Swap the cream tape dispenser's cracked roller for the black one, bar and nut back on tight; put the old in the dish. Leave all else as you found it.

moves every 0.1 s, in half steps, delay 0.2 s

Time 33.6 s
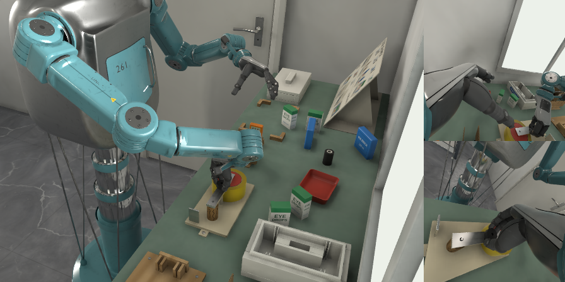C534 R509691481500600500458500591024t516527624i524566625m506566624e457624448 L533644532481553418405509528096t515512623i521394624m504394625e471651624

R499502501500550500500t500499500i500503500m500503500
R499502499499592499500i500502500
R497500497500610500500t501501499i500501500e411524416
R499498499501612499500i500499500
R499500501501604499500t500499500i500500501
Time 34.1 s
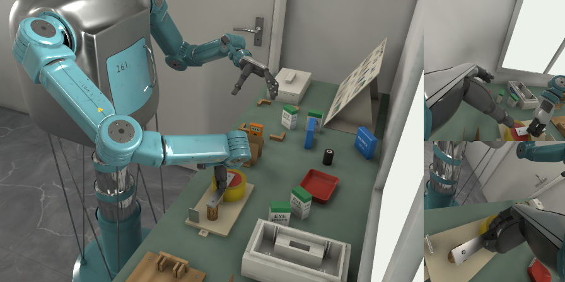C534 R509691481499600498502502600030t515524625i524569625m506569625e449627439 L533644532481553418405509528096t515512623i521394624m504394625e471651624

R499498501503596497500i500500501m500501500e436522472
R500498500501592499500i500501500
R500500500501594499500
R501500501500596497500
R501500501500602497500i500501500
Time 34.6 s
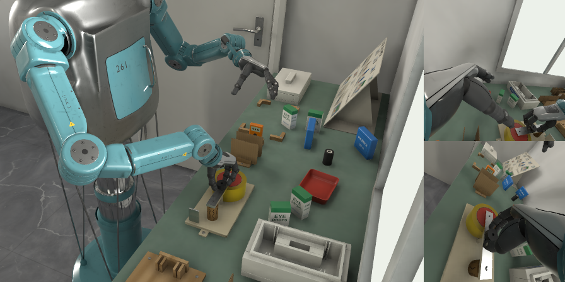C534 R508691481498600500585502552031t516524624i524569625m506570625e429634429 L533643532481553418405510528096t515512623i521394624m504394625e471651624

R501500501499612499500
R500500500499620499500
R500500500499622499500
R500500500497622500500e539538614
R500500500499622501500
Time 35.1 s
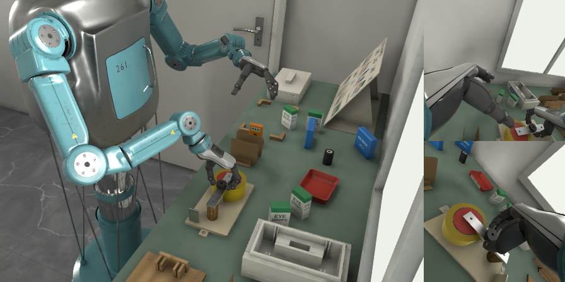C534 R509691481500600501589500454031t516524624i524570625m506570625e427650449 L533644532481553418405509528096t515512623i521394624m504394625e471651624

R499500501497592500500
R497502503496544502500
hold
hold
R499500501t499501500
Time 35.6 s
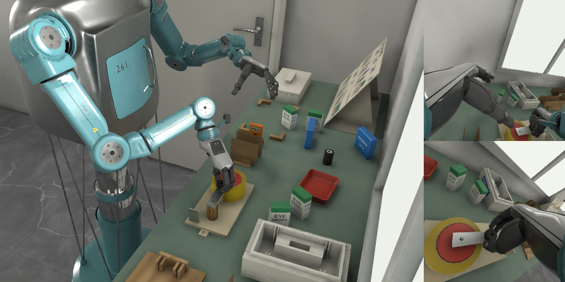C534 R509691481501600500543500410031t516524624i524570625m506570625e435653467 L533643532481553418405509528096t515512623i521394624m504394625e471651624

Rt499505500i500496500m500496500
R500500500501498501500
Rt500505500i500496500m500496501
Rt500501500i500499500m500501500
R499502501t501509498i499497499m500498499
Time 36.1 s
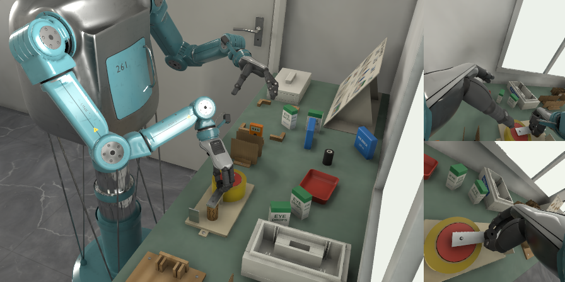C534 R509691481500600500544500410026t515527625i524568625m506567625e435653466 L533644532481553418405509528096t515512623i521394624m504394625e471651624

R499502501500490500500t502517495i499493498m500494497
R500502500500450500500t502521493i499490497m500491496e478498447
R501500499500408500500
R501500499500386500500i498489497m500490497
R500500500503378500500e464460386
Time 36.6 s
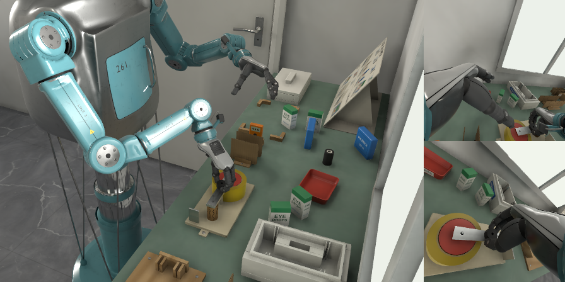C534 R509691481500600500564500424022t515529624i524567625m506567624e433653462 L533644532481553417405509528096t515512623i521394624m504394625e471651624

R500500500503378500500
R499500501503380500500
R500500503501388501500
R499500501501396501500
R499500501501404501500
